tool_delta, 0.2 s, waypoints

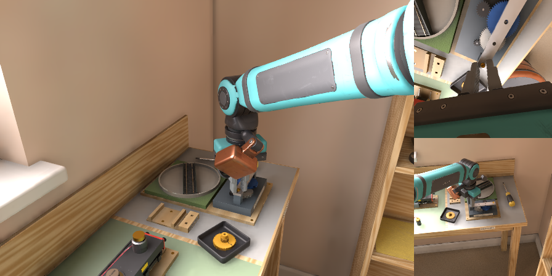R 71 418 639, 0 100 0, 97 0 26, 15. Camera 494, 0 42 91, 100 1 0

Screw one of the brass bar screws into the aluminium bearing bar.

R500499500500500522485
